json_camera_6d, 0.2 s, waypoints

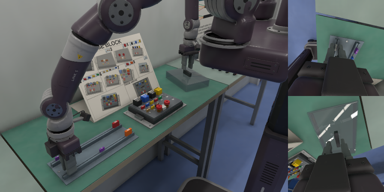R 232 -158 1222, 0 87 49, 89 -22 39, 32. L -222 212 677, 0 87 49, -73 -34 60, 16. Base. Camera 554, 1 -87 -49
{"right": {"position": [0.232, -0.158, 1.222], "rotation": [-0.449, -0.437, 0.779, 0.893, -0.216, 0.394], "gripper": 0.032}, "left": {"position": [-0.222, 0.212, 0.677], "rotation": [-0.685, 0.356, -0.636, -0.729, -0.339, 0.595], "gripper": 0.016}, "base": [0.000, 0.000, 0.000]}

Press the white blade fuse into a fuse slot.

{"right": {"position": [0.232, -0.158, 1.222], "rotation": [-0.449, -0.437, 0.779, 0.893, -0.216, 0.394], "gripper": 0.032}, "left": {"position": [-0.222, 0.213, 0.678], "rotation": [-0.685, 0.354, -0.637, -0.729, -0.340, 0.595], "gripper": 0.016}, "base": [0.000, 0.000, 0.000]}
